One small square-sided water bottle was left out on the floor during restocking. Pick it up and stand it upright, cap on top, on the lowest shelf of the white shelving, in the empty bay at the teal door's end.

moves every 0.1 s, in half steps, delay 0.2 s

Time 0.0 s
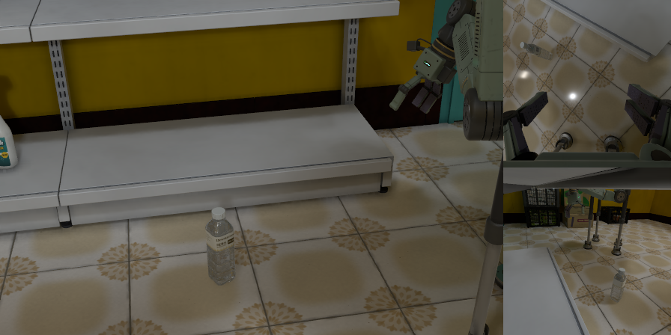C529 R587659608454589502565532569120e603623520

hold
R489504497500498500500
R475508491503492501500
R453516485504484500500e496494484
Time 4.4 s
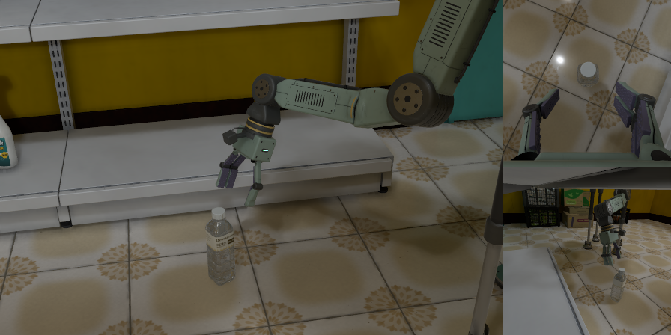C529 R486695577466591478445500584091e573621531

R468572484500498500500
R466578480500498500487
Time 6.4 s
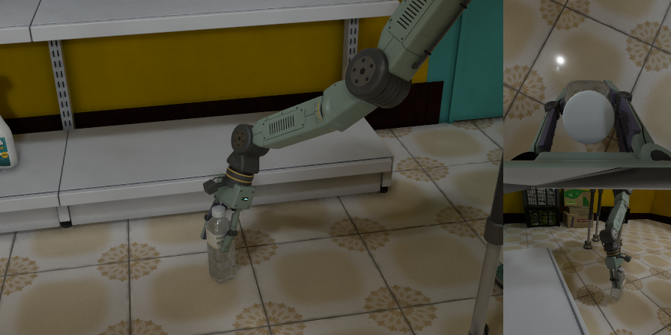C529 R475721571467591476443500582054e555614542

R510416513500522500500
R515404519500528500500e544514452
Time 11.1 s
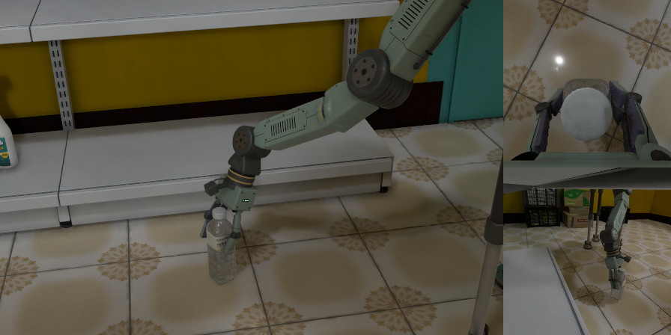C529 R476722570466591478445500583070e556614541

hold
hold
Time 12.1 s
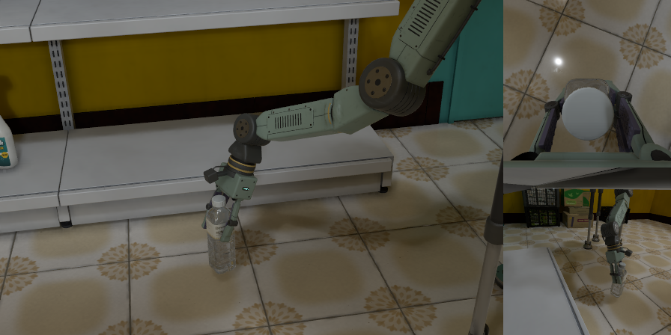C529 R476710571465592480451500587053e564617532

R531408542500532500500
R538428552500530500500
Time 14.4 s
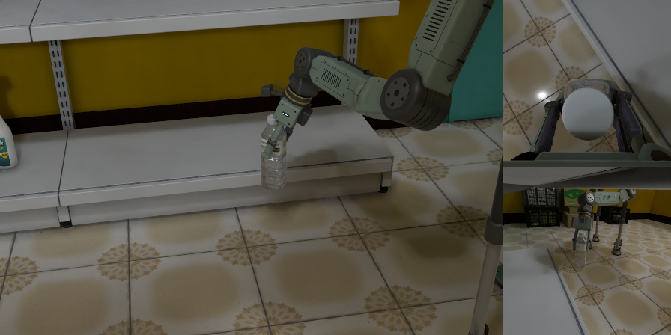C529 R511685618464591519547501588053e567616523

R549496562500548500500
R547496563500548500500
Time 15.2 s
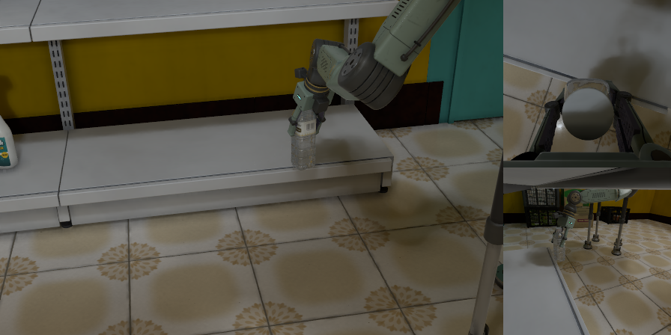C529 R531685643483591537591500541053e548607533

R548502586502522499500
R536506572501514502500
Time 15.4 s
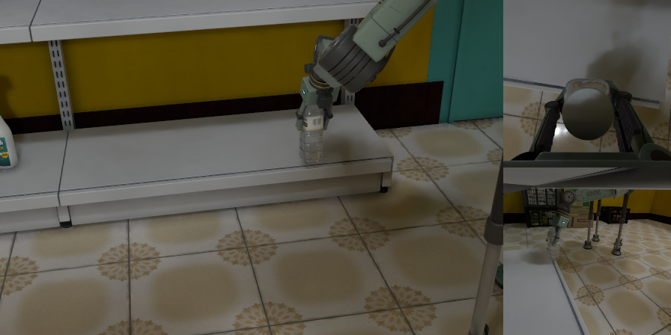C529 R537685652489592539596500527053e542603541

R519512551
R508516527
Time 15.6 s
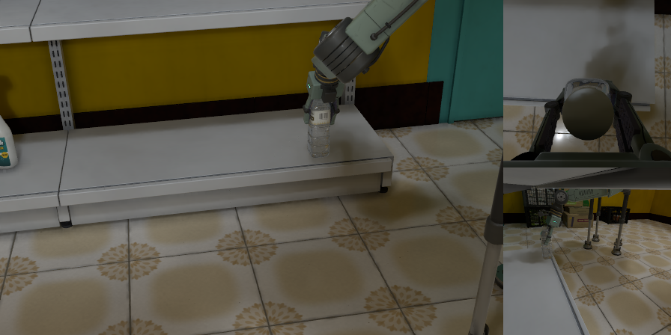C529 R542686661493592540598500518053e541602550

R500516512
R497514504
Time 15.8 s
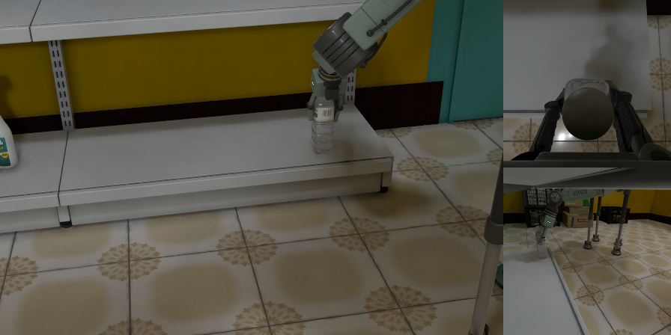C529 R545687667493592540599501515053e542602558

R498508501
R499502498
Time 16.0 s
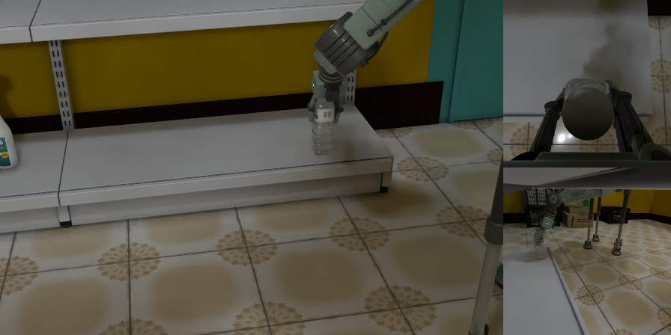C529 R545689669493591540599500516053e543603559

hold
hold
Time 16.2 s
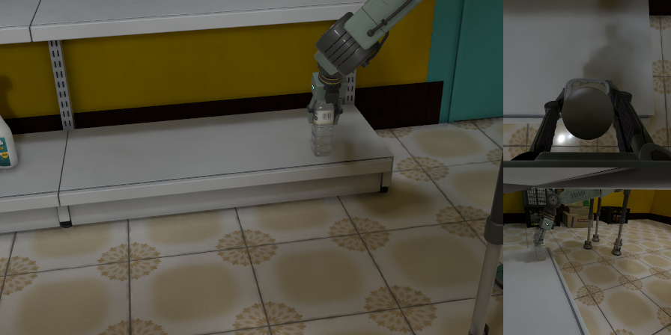C529 R545690669493591540599500516053e543603559

R500502500499500498514
hold
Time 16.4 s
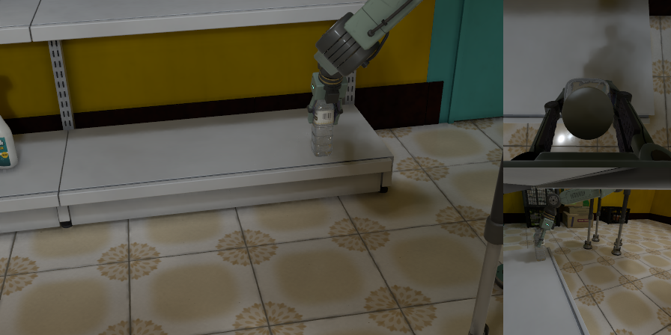C529 R545690668493591540599500516053e543603559

hold
hold
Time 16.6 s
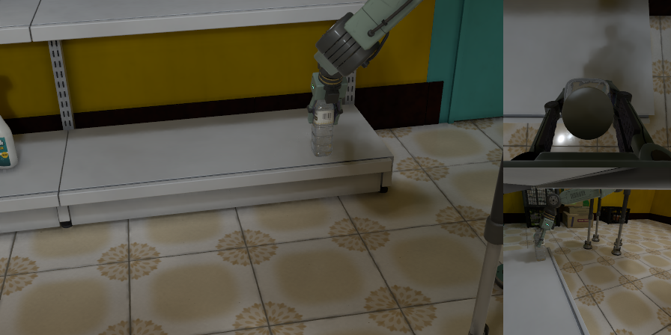C529 R545690668494591540599500516053e543603559

hold
hold
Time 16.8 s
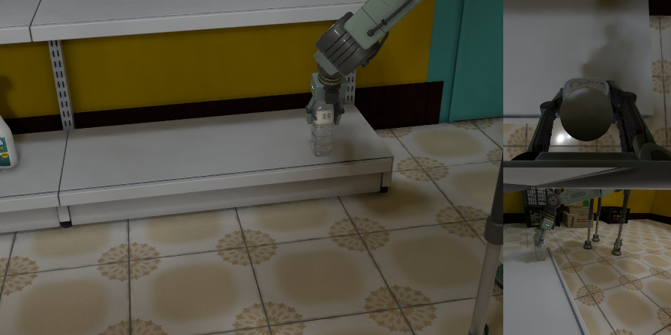C529 R545690668494591540599500516065e543603559

R501500497500500500511
R503498485
R504496470500500500522
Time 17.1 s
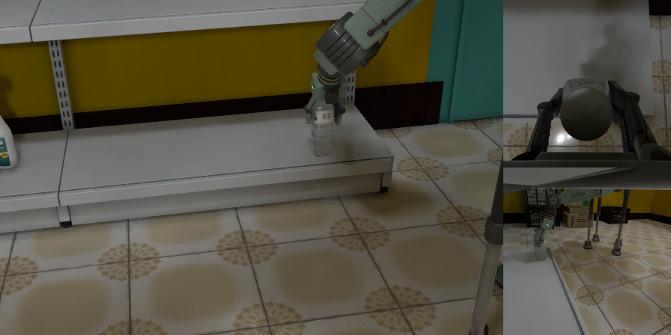C529 R545690668494591540599500516067e543603559

R508492452
R512488436498500501525e501506433
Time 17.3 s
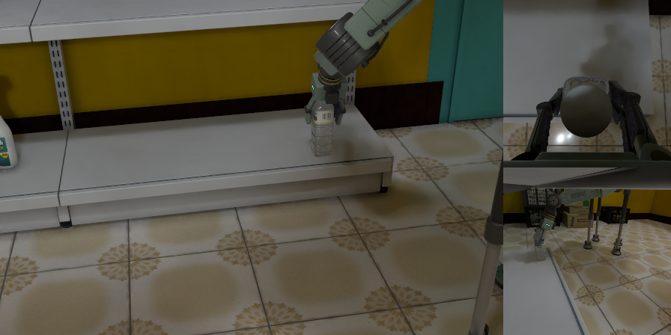C529 R545690666494591540599500516075e543603556

R517482420
R519480411497500499523
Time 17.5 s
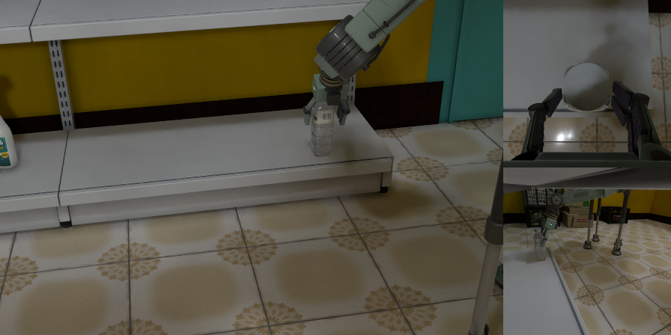C529 R546689663494591540599500516087e542603553

R520478409495500498500
R522476408495500498513
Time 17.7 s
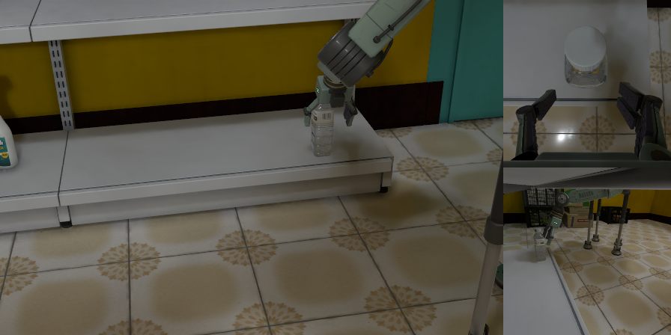C529 R548687655493591540599500516103e543604545

R520476420495500498500
R517480431495500498500
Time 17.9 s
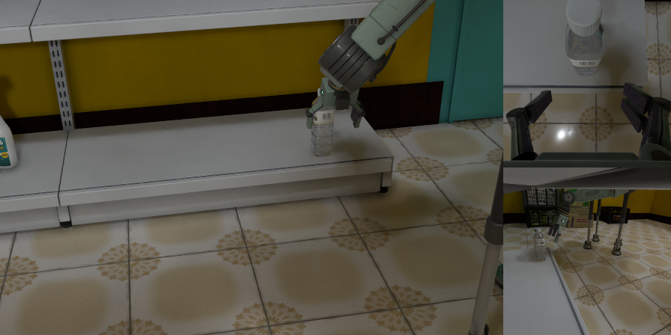C529 R550685646494592539599500516114e542602536

R514486451495500498500
R508490470496500497500
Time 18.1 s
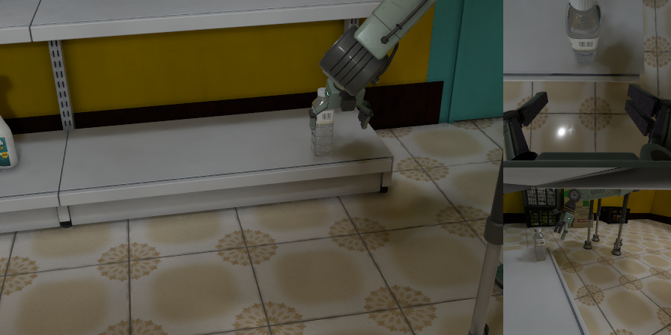C529 R552682637494592538599500516120e541600528

R503494485
R501498493
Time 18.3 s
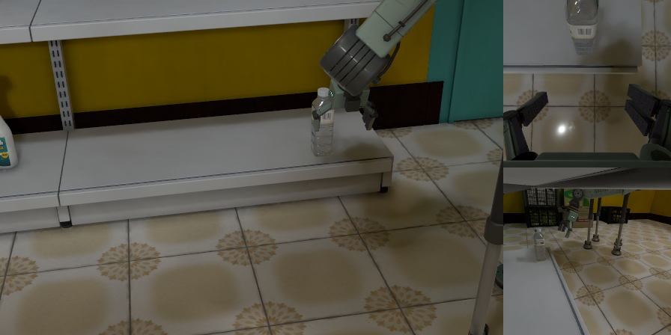C529 R553681631494593536599500516120e541597523

hold
hold
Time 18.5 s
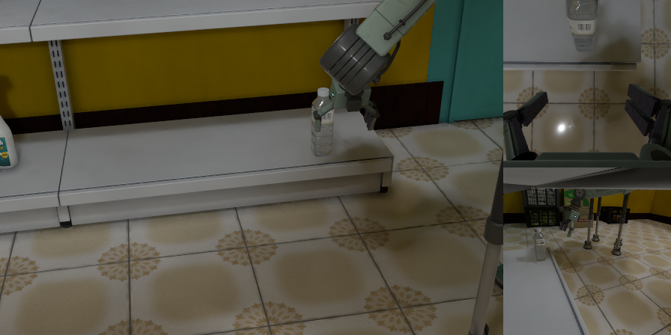C529 R553680629495593536599500516120e541597522

hold
hold
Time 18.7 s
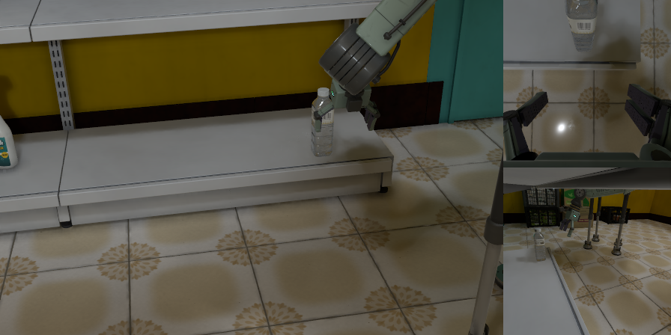C529 R554680629495593536599499516120e541597522

hold
hold
